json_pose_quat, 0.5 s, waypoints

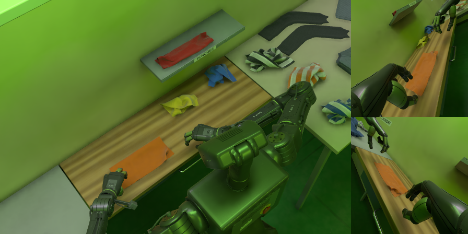R 372 -107 883, 33 23 -92, 75 52 40, 29, tips 15 26 124, 24 70 125, 6 69 125, -10 41 66, -21 39 59. L 408 232 892, 22 -22 -95, -68 67 -31, 44, tips 15 -17 124, 24 -77 126, 6 -77 125, -10 -40 66, -22 -39 60. Base. Camera -325 439 2433, 46 -31 -83, -62 -79 -5
{"right": {"position": [0.372, -0.107, 0.883], "rotation": [0.094, 0.452, 0.868, 0.182], "gripper": 0.029, "thumb": [0.015, 0.026, 0.124], "index": [0.024, 0.070, 0.125], "middle": [0.006, 0.069, 0.125], "ring": [-0.010, 0.041, 0.066], "little": [-0.021, 0.039, 0.059]}, "left": {"position": [0.408, 0.232, 0.892], "rotation": [0.061, -0.380, 0.912, -0.144], "gripper": 0.044, "thumb": [0.015, -0.017, 0.124], "index": [0.024, -0.077, 0.126], "middle": [0.006, -0.077, 0.125], "ring": [-0.010, -0.040, 0.066], "little": [-0.022, -0.039, 0.060]}, "base": [0.000, 0.000, 0.000]}

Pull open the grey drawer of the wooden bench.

{"right": {"position": [0.309, -0.158, 0.768], "rotation": [0.243, 0.440, 0.754, 0.422], "gripper": 0.030, "thumb": [0.015, 0.024, 0.124], "index": [0.024, 0.069, 0.125], "middle": [0.006, 0.070, 0.125], "ring": [-0.010, 0.040, 0.066], "little": [-0.021, 0.039, 0.060]}, "left": {"position": [0.465, 0.134, 0.880], "rotation": [0.005, -0.117, 0.992, -0.053], "gripper": 0.046, "thumb": [0.015, -0.016, 0.124], "little": [-0.021, -0.039, 0.060]}}
